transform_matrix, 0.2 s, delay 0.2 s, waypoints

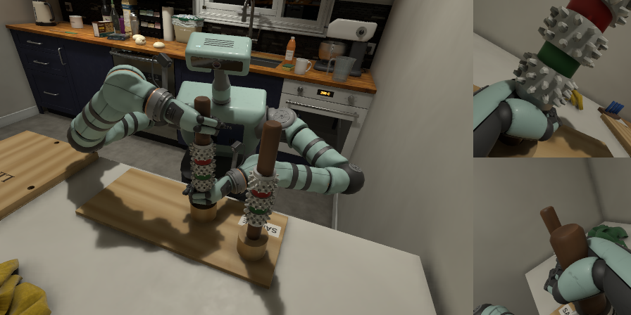R 554 57 1133, -46 82 -35, 88 48 -3, 0, tips 15 49 89, 17 30 63, 5 25 65. L 567 -28 956, 0 -99 -16, -100 0 0, 0, tips 19 -52 89, 19 -33 64, 5 -27 62. Base. Camera 1020 103 1360, -84 -2 -54, -8 99 8
right matrix: -0.138 0.879 -0.457 0.554 0.323 0.476 0.818 0.057 0.936 -0.035 -0.349 1.133; gripper: 0.000; thumb: 0.015 0.049 0.089; index: 0.017 0.030 0.063; middle: 0.005 0.025 0.065
left matrix: 0.000 -1.000 -0.005 0.567 -0.165 0.005 -0.986 -0.028 0.986 0.001 -0.165 0.956; gripper: 0.000; thumb: 0.019 -0.052 0.089; index: 0.019 -0.033 0.064; middle: 0.005 -0.027 0.062
base: 0.000 0.000 0.000

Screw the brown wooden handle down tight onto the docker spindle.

right matrix: -0.004 0.993 -0.118 0.570 0.378 0.110 0.919 0.062 0.926 -0.041 -0.376 1.132; thumb: 0.017 0.068 0.074; index: 0.017 0.029 0.058; middle: 0.006 0.024 0.060
left matrix: -0.001 -1.000 -0.003 0.567 -0.172 0.003 -0.985 -0.028 0.985 -0.001 -0.172 0.956; thumb: 0.022 -0.070 0.072; index: 0.018 -0.030 0.062; middle: 0.005 -0.027 0.060
